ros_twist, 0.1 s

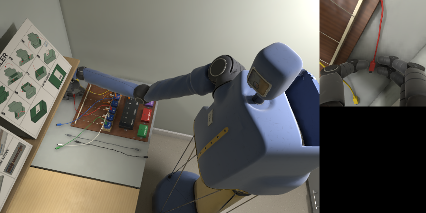R 889 -602 2, 0 0 -100, 96 29 0, 19, tips 0 -22 158, 15 20 160, -15 20 160. Base. Camera 511 478 1557, -13 -54 -83, -99 5 12

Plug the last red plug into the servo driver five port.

twist: {linear: {x: 0.003, y: -0.002, z: 0.003}, angular: {x: 0.07, y: 0.06, z: 0.00}}
gripper: {position: 0.019}
thumb: {thumb_x: 0.000, thumb_y: 0.000, thumb_z: 0.000}
index: {index_x: 0.000, index_y: 0.000, index_z: 0.000}
middle: {middle_x: 0.000, middle_y: 0.000, middle_z: 0.000}
cmd_vel: {linear: {x: 0.000, y: 0.000}, angular: {z: 0.00}}
